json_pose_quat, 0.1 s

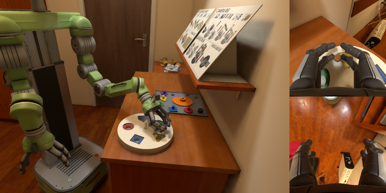R 417 -322 25, 0 0 -100, 70 71 0, 126, tips 18 -74 147, 18 74 147, -18 74 147, -18 -74 147. L 722 70 75, 79 -26 -56, -32 -95 -1, 12, tips 18 14 147, 18 -14 146, -18 -16 147, -18 16 147. Base. Camera 946 -510 551, -44 77 -46, 86 51 3
{"right": {"position": [0.417, -0.322, 0.025], "rotation": [0.001, 0.380, 0.925, 0.000], "gripper": 0.126, "thumb": [0.018, -0.074, 0.147], "index": [0.018, 0.074, 0.147], "middle": [-0.018, 0.074, 0.147], "ring": [-0.018, -0.074, 0.147]}, "left": {"position": [0.722, 0.070, 0.075], "rotation": [0.074, 0.871, -0.146, 0.463], "gripper": 0.012, "thumb": [0.018, 0.014, 0.147], "index": [0.018, -0.014, 0.146], "middle": [-0.018, -0.016, 0.147], "ring": [-0.018, 0.016, 0.147]}, "base": [0.000, 0.000, 0.000]}

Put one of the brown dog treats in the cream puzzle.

{"right": {"position": [0.417, -0.322, 0.026], "rotation": [0.001, 0.379, 0.925, 0.000]}, "left": {"position": [0.720, 0.045, 0.071], "rotation": [0.082, 0.869, -0.153, 0.463], "index": [0.018, -0.014, 0.147], "middle": [-0.018, -0.005, 0.143], "ring": [-0.018, 0.004, 0.143]}}
